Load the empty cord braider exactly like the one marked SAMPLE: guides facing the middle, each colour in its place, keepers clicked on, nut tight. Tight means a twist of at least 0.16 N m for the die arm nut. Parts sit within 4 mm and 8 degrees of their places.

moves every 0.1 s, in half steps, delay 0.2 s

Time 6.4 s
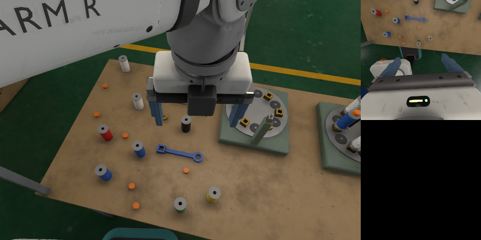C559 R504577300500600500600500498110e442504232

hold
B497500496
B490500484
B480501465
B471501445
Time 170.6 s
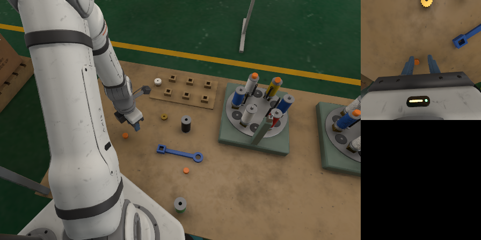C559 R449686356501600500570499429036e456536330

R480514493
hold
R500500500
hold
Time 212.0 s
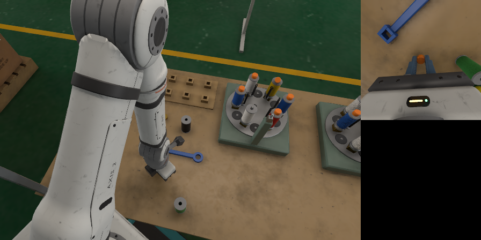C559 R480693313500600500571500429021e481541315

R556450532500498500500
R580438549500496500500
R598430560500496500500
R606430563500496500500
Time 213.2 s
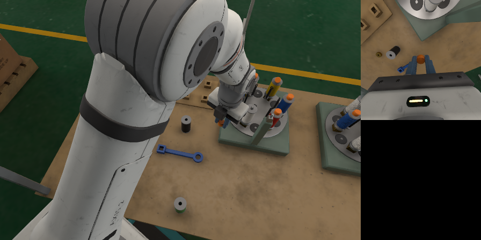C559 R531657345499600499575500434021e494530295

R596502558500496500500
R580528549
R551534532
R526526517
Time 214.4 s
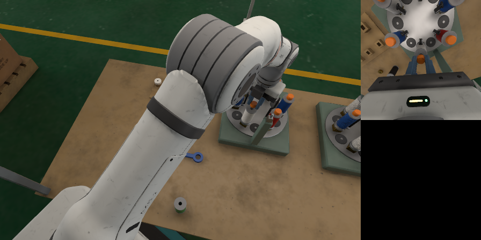C559 R561656363499600500577501437021e509548304

R499522499
R499526499
R500518500
R500506500
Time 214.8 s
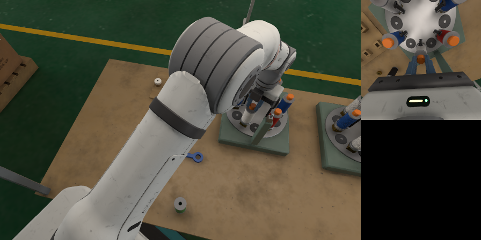C559 R561660363499600500577501437021e510550304

R500496500
R499488499
R499486499
hold
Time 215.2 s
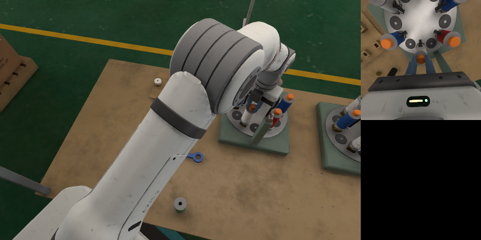C559 R561661363499600500577500437021e510551305

R500496500
hold
hold
R499504499
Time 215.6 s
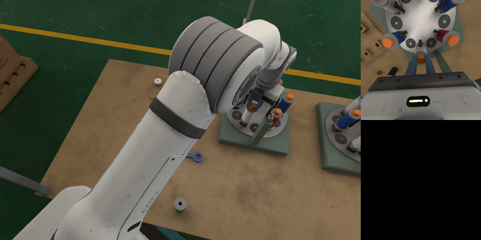C559 R561659363499600500577501437021e510550304

R500512500500498500515
hold
R500502500500500500500
hold
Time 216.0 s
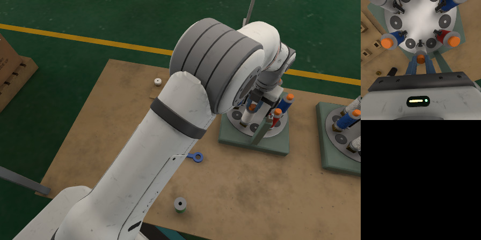C559 R561661363499600500578500437022e510550304

hold
hold
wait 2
R500478500
R500458500
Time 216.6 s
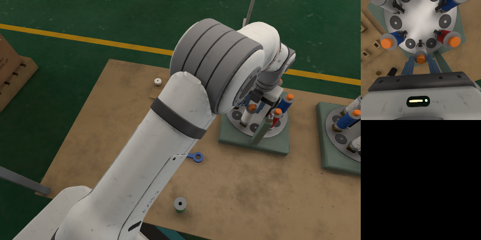C559 R561661363499600500578500437036e510551305

R499458499
R499472499
R500486500
hold
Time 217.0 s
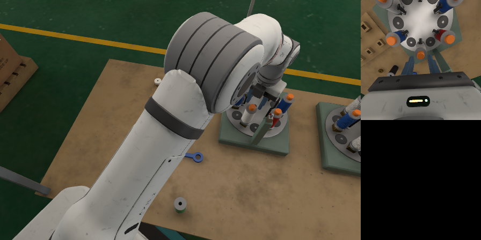C559 R561654363499600500578500437036e509548303

hold
hold
B506500500
B516500500
B525500500
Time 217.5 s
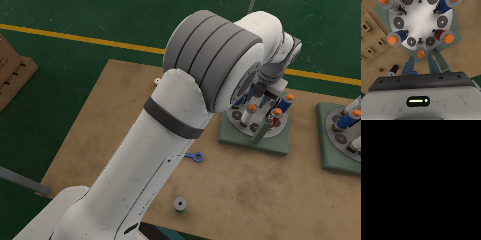C559 R561652363499600500578501437036e508547303

B531500500
B534500500
B534500500
B529500500
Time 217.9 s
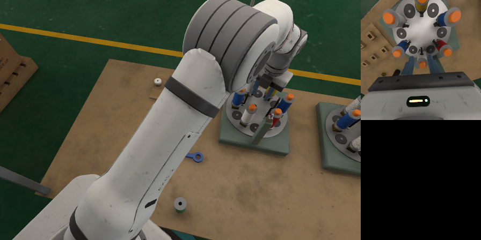C559 R568653372499600500578501437036e514547310

B521500500
B512500500
hold
hold
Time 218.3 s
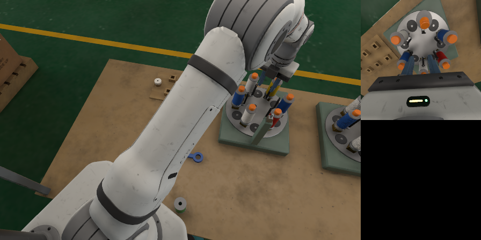C559 R574653381499600500578500437036e521547320

hold
hold
hold
hold
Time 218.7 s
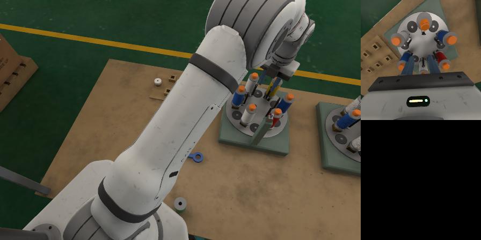C559 R575653381499600500578500437036e522547321

R508484506
R518470516
R534468529
R548476541
R556502549
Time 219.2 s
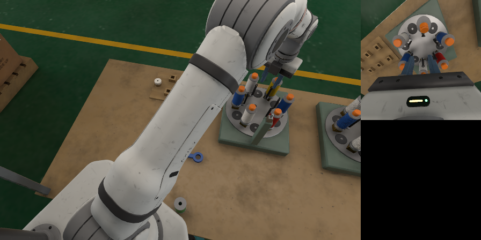C559 R576649383499600500578501437036e522547321

R554526548
R541534536
R524526521
R510512508
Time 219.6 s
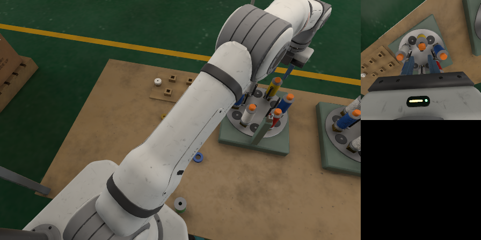C559 R587649392499600499578501437036e529562327

hold
hold
R497510497
R496520496
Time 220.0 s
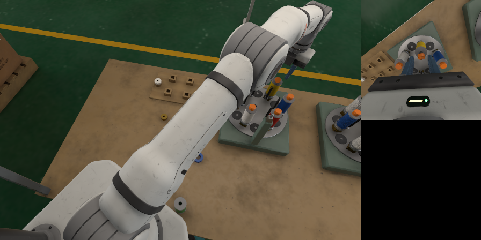C559 R591653395499600500578501437036e531569329

R497530497
R499534499
R500528500
R500516500
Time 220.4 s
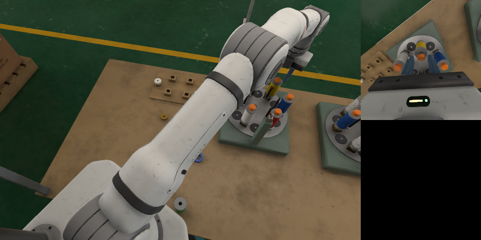C559 R590656395499600500578501437036e531569329

hold
hold
R500498500501500499464
hold
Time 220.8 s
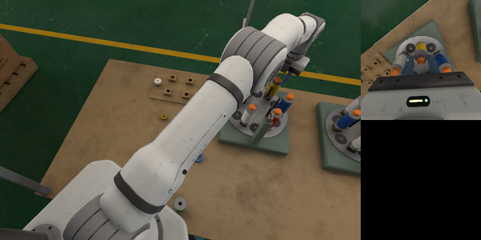C559 R590661395499600500578501437036e532571329

hold
hold
hold
hold
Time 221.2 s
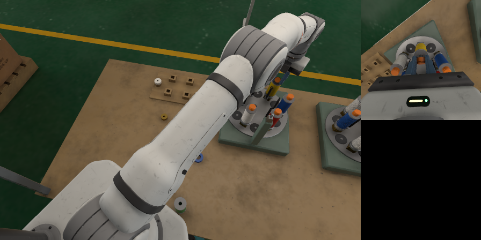C559 R590661395500600500578500437021e532571329

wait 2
R500492500
R500484500
R499482499
R499488499
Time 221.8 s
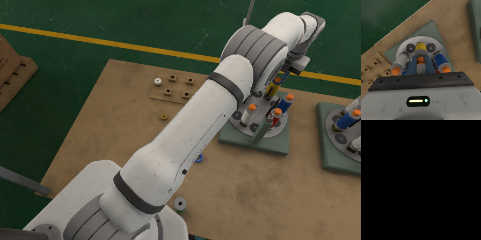C559 R590660395500600500578500437021e531571329

R500494500
hold
hold
hold
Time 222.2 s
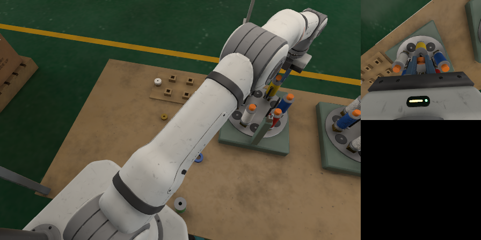C559 R590657395500600500578500437021e531569329

R500486500
R500470500
R500454497
R500450494
R507466480499500501500
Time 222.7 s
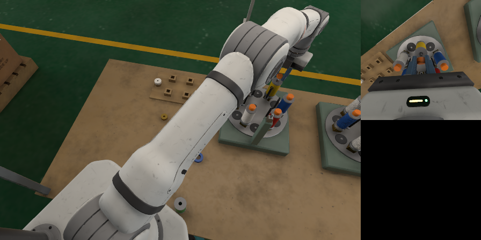C559 R590655395500600500578500437021e531568328

R513486461496500501500
R523498433494500503500
R525500412494500505500
R523510401494500505500
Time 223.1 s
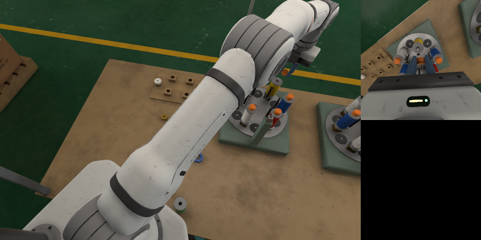C559 R592648391499600499578500437021e531563326

R521524398494500505500
R516544396493500504500
R512558394493500504500
R505566395494500505500
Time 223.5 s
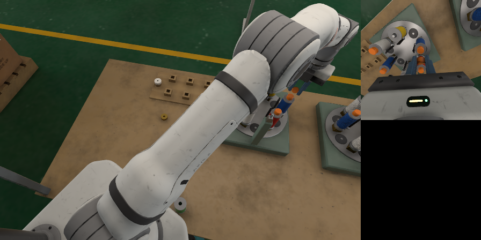C559 R597650370496600495578500437021e534556317

R501568397494500505500
R495568396493500504500
R489568396493500504500
R484566396493500504500
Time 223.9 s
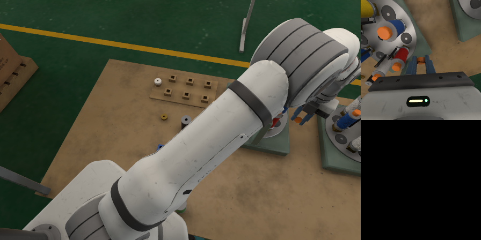C559 R598664348492599491578501437021e539554309

R479568397494500505500
R479568408496500504500
R480568424496500504500
R484564450
